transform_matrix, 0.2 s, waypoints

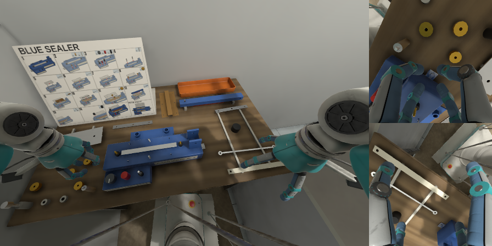R 243 -233 121, 0 -1 -100, 0 100 -1, 126, tips 0 -73 123, 72 0 123, 0 72 123, -72 0 123. L 264 301 72, -1 0 -100, -3 100 0, 32, tips 0 22 123, 23 0 123, 0 -23 123, -23 0 123. Base. Head 0 55. Camera 147 0 453, 57 0 -82, 0 -100 0
right matrix: -1.000 -0.001 -0.001 0.243 -0.001 1.000 -0.011 -0.233 0.001 -0.011 -1.000 0.121; gripper: 0.126; thumb: 0.000 -0.073 0.123; index: 0.072 0.000 0.123; middle: 0.000 0.072 0.123; ring: -0.072 0.000 0.123
left matrix: -1.000 -0.029 -0.013 0.264 -0.029 1.000 -0.001 0.301 0.013 0.000 -1.000 0.072; gripper: 0.032; thumb: 0.000 0.022 0.123; index: 0.023 0.000 0.123; middle: 0.000 -0.023 0.123; ring: -0.023 0.000 0.123
base: 0.000 0.000 0.000
head: -0.001 0.960

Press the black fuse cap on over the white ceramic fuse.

right matrix: -1.000 -0.001 -0.002 0.243 -0.001 1.000 -0.011 -0.232 0.002 -0.011 -1.000 0.121
left matrix: -0.965 -0.261 -0.013 0.280 -0.261 0.965 0.001 0.362 0.012 0.004 -1.000 0.066; gripper: 0.031; index: 0.022 0.000 0.123; middle: 0.000 -0.022 0.123
